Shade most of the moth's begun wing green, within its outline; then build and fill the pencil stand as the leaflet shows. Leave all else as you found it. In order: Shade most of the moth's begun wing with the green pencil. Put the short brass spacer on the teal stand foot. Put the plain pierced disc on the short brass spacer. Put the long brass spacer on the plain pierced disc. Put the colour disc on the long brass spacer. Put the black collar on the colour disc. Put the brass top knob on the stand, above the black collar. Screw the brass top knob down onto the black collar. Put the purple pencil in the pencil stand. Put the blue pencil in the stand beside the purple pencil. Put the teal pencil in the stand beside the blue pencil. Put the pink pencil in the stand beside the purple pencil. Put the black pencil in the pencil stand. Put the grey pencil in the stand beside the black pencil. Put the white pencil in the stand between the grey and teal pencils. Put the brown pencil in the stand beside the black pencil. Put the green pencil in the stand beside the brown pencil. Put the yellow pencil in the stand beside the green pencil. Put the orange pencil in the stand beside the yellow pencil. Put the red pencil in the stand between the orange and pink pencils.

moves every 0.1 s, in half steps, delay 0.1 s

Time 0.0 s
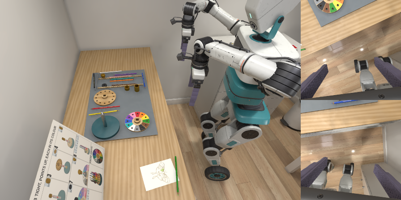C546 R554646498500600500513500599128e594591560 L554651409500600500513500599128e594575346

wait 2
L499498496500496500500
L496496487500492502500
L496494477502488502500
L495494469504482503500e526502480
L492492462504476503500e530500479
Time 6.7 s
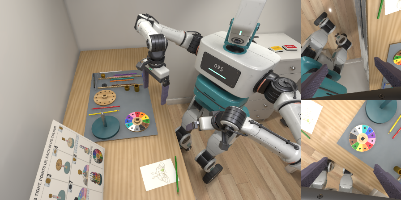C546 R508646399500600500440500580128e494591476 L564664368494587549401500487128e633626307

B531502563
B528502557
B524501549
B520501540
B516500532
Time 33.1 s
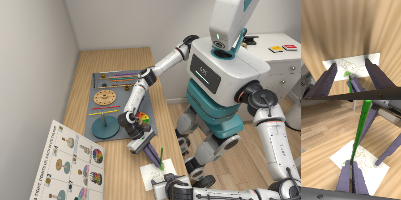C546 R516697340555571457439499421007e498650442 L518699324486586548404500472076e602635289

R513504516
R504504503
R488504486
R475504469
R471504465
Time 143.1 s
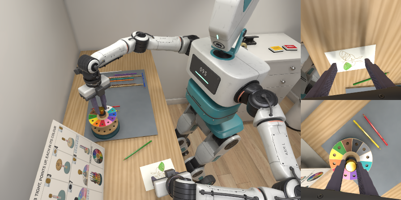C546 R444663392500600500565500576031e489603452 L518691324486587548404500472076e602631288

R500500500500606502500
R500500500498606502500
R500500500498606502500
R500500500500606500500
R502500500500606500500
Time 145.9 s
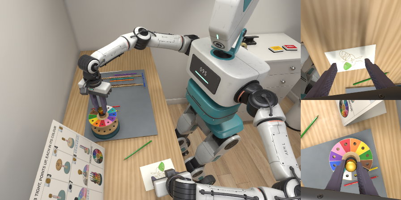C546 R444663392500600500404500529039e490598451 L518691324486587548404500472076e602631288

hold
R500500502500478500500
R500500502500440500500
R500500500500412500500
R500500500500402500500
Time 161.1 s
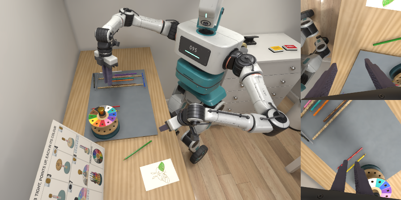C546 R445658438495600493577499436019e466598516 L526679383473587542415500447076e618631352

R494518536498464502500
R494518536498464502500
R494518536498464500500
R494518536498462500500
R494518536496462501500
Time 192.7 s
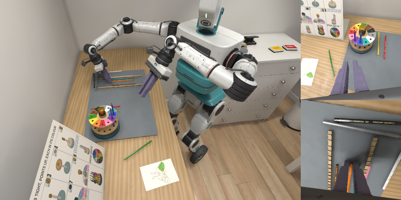C546 R435698489531595505485500599013e465619539 L492642399451583473452500587013e579598365

R503500482
R501494492
R502486502500500500487
R508482515
R514484529
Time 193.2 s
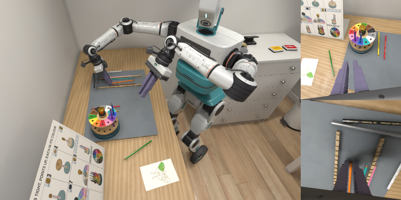C546 R435696485531595504485500599013e464618537 L492642399451583473452500587013e579598365

R518490539e511490544
R523494542e514492549
R520496536e514494541
R514498527
R508500513
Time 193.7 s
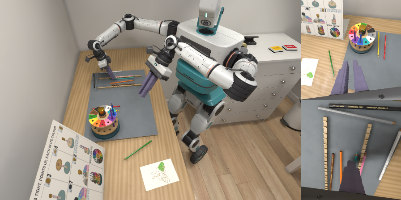C546 R440694495530595504485500599000e467616549 L492642399451583473452500587013e579597365

hold
hold
R500502500
R500504502
R500510502
R500512500
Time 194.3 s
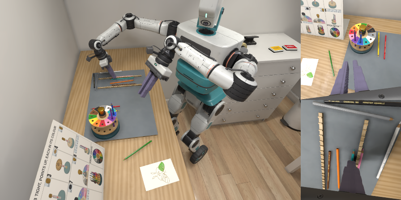C546 R441694497531595504485500599000e468616551 L492642399451583473452500587013e579598365

R500512498
R501508496
R502504490
R503504484
R503506482
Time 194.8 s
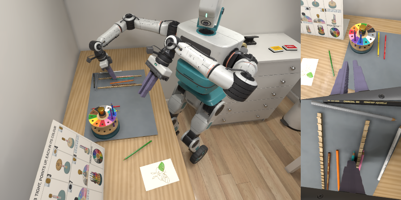C546 R441696496531595505485500599000e468617550 L492642399451583473452500587013e579597365

R502502486
R502498488500500500500
R498492498500500500519
R493484505
R490480509
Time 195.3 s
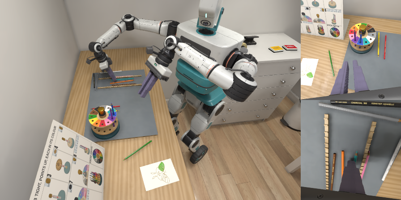C546 R442695493531595505485500599000e467617547 L492642399451583473452500587013e579598365

R493486507
R495494503
hold
hold
hold
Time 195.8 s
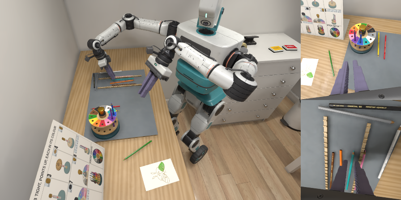C546 R440692494531595505485500599019e467616548 L492642399451583473452500587013e579598365

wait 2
R500504500
R500510500
R500518500
R502524500
R502522500
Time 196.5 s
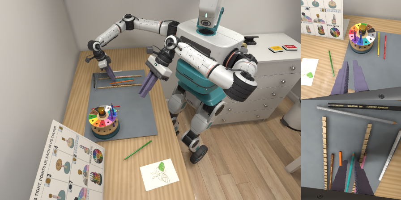C546 R440694494531595505485500599019e467617548 L492642399451583473452500587013e579598365

R500514500
R500508500
hold
R500502500500500500481
hold
hold
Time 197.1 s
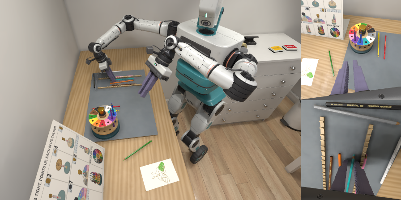C546 R440698494531595505485500599019e467618547 L492642399451583473452500587013e579597365

hold
hold
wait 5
R500494500
R500486498
R501470492496498501500
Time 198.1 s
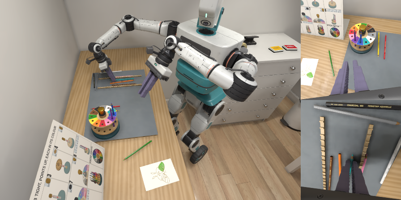C546 R440698494531595505485500599007e467618547 L492642399451583473452500587013e579598365

R503458484491496503500
R505450470485492504500
R507448457481486505500
R507448446474484508500
R508450440470482509500e508484515
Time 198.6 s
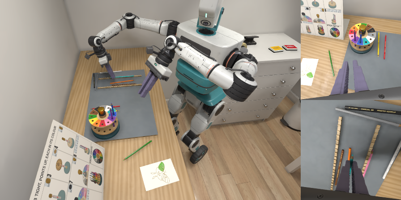C546 R441686488527596497479510597007e468615550 L492642399451583473452500587013e579598365

R510450439470482509500
R510450439470482509500
R508452439472482512500
R510454439471482514500
R510458439471482515500
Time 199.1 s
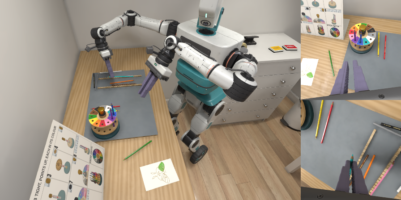C546 R443674473521595476462530588007e469612553 L492642399451583473452500587013e579598365

R508460440471484517500
R508462440473484518500
R508462440473484518500
R510462439473484518500
R510462441474484520500
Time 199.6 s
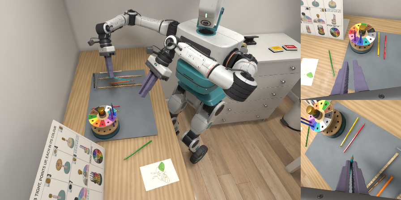C546 R446662456512589455443543570007e470612554 L492642399451583473452500587013e579598365

R508464440474484520500
R508464440474486522500e499496496
R510464441476488524500
R510462441476488524500
R510464441476488524500
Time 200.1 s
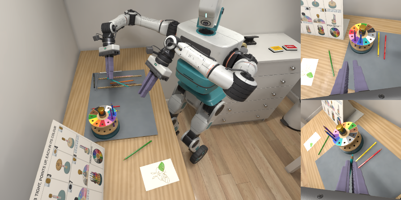C546 R448651438502576435424544548007e469612553 L492642399451583473452500587013e579597365

R510466441477488527500
R508466442477490527500
R508468442477490527500
R509474443479492529500
R509476445479494529500
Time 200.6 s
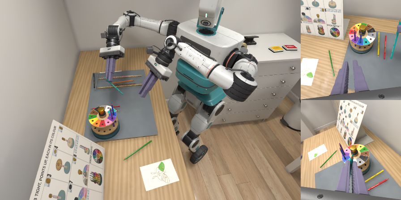C546 R451642422493559420410531531007e468613549 L492642399451583473452500587013e579597365

R509476445479494529500e493498479
R509476445479496529500
R509480447481496529500
R508486453484496526500
R506492464487496520500
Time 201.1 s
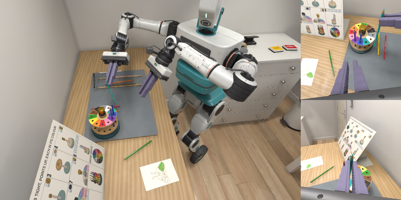C546 R453636407484540410403510522007e466613543 L492642399451583473452500587013e579598365

R504500476490498513500
R502506488495498507500
R501506496
R500504500
hold
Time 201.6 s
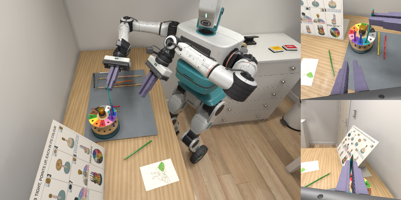C546 R454636401482531407402500519007e465617539 L492642399451583473452500587013e579598365

hold
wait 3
R500504502498500500500
R500508502
R498510502498500500500
R498510500
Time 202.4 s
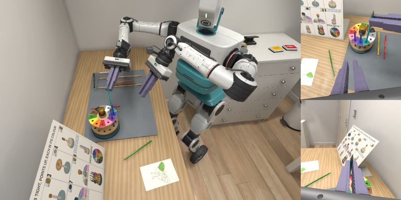C546 R455637401482531407402501519007e465618539 L492642399451583473452500587013e579598365

R500510500
R500506500
R500502500
hold
hold
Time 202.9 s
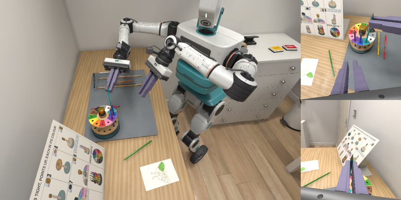C546 R454639401482530406402501519007e465620539 L492642399451583473452500587013e579598365

R500508500
R500520500
R500534500
R502544500
R502548500
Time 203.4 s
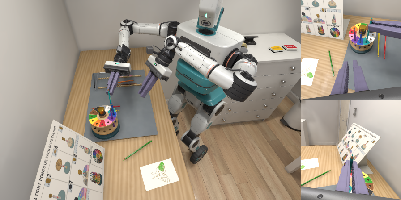C546 R454644401482530406402501519007e465622539 L492642399451583473452500587013e579598365

R500544500
R500534500
R500524500
R500516500
R500508500
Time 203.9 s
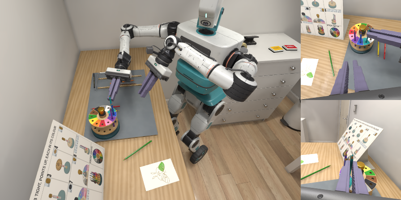C546 R454654401482530406402501519007e465629539 L492642399451583473452500587013e579598365

hold
hold
R502506500
R502512500
R500520498
R500526500
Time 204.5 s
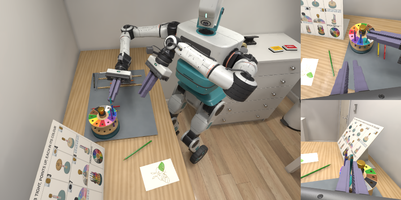C546 R455656401482530406402501519007e466631539 L492642399451583473452500587013e579598365

R500520500
R500512500
R500506500
R500504500500500500510
R500502500500500500507
